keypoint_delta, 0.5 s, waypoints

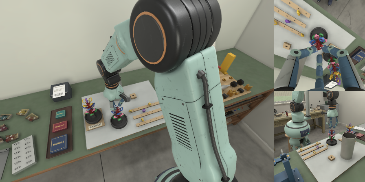R -111 554 417, -1 100 0, -94 -1 -35, 20, tips 0 -18 147, 15 9 146, -16 9 147. Base. Camera 736, 0 73 68, 100 0 0

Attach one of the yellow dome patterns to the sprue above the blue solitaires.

R501517502504500504497500498t500500499i500499500m500500500 B500500500
